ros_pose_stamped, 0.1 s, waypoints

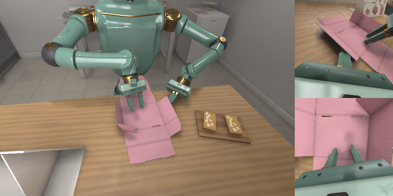R 542 -28 18, 42 13 -90, 30 -95 0, 41. L 552 118 21, 58 -68 -45, -76 -65 1, 0. Base. Camera 996 -90 491, -72 17 -67, 19 98 5
right_pose: {position: {x: 0.5424, y: -0.0279, z: 0.0182}, orientation: {x: -0.963, y: -0.148, z: -0.223, w: 0.034}}
right_gripper: {position: 0.0408}
left_pose: {position: {x: 0.5523, y: 0.1179, z: 0.0208}, orientation: {x: 0.775, y: -0.354, z: 0.475, w: 0.221}}
left_gripper: {position: 0.0000}
base: {forward: 0.0000, left: 0.0000, turn_left: 0.000}

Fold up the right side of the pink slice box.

right_pose: {position: {x: 0.5424, y: -0.0281, z: 0.0154}, orientation: {x: -0.963, y: -0.151, z: -0.222, w: 0.033}}
right_gripper: {position: 0.0407}
left_pose: {position: {x: 0.5524, y: 0.1167, z: 0.0210}, orientation: {x: 0.775, y: -0.354, z: 0.475, w: 0.221}}
left_gripper: {position: 0.0002}
base: {forward: 0.0000, left: -0.0002, turn_left: 0.000}
